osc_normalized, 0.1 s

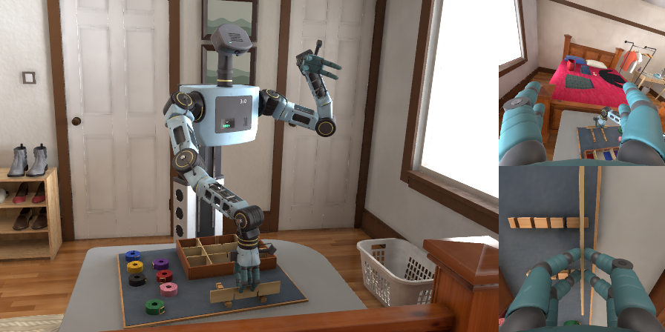R 562 -333 66, 0 -1 -100, 91 -42 1, 0, tips 19 -6 129, 19 7 130, -19 7 130, -19 -7 130. L 408 158 711, 79 -59 -13, -56 -80 21, 112, tips 19 66 131, 19 -66 131, -19 -66 131, -19 66 131. Base. Camera 1416 -1171 739, -69 68 -24, 69 72 4

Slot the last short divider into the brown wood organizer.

[-0.049, 0.021, 0.101, 0.004, -0.006, -0.073, 1.00, 0.000, 0.000, 0.000, 0.000, 0.000, 0.000, 0.000, 0.000, 0.000, 0.000, 0.000, 0.000, 0.000, 0.000, 0.000, 0.000, 0.000, 0.000, -1.00, 0.000, 0.000, 0.000, 0.000, 0.000, 0.000, 0.000, 0.000, 0.000, 0.000, 0.000, 0.000, 0.000, 0.000, 0.000]
